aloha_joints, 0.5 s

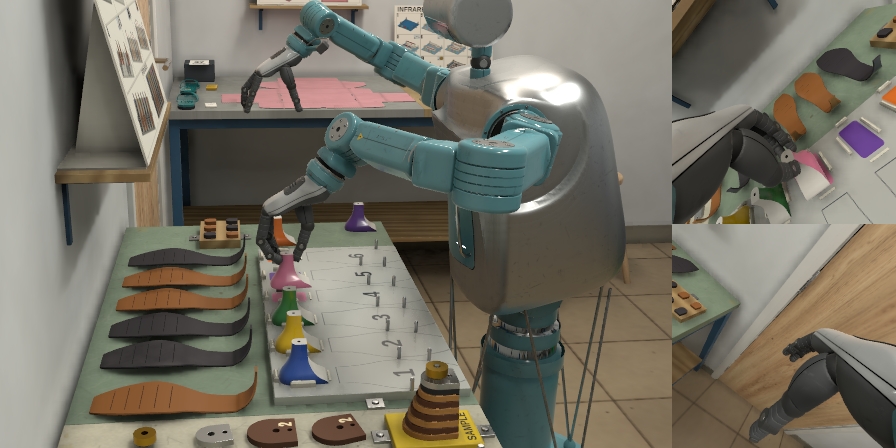R joints 114 81 -70 117 82 -85 36, 503 -378 210, 0 0 -100, 100 0 0, 96, tips 15 -12 123, 24 105 124, 6 106 125. L joints 118 67 -100 130 61 -73 69, 513 256 91, 0 0 -100, -100 -1 0, 13, tips 15 -31 124, 24 -59 126, 6 -60 125. Torso joints 167. Base. Camera 600 1602 602, -12 -94 -32, -99 12 2
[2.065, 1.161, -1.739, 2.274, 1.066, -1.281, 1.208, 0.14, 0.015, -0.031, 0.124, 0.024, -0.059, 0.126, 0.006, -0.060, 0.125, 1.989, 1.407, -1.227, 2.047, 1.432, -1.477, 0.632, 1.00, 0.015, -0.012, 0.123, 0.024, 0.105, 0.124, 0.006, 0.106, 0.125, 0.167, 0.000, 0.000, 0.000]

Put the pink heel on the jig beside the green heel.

[1.994, 1.190, -1.756, 2.281, 0.977, -1.194, 1.245, 0.00, 0.016, -0.041, 0.121, 0.023, -0.053, 0.124, 0.006, -0.056, 0.123, 1.990, 1.406, -1.227, 2.048, 1.432, -1.477, 0.632, 1.00, 0.015, -0.012, 0.123, 0.024, 0.105, 0.124, 0.006, 0.106, 0.125, 0.167, 0.000, 0.000, 0.000]
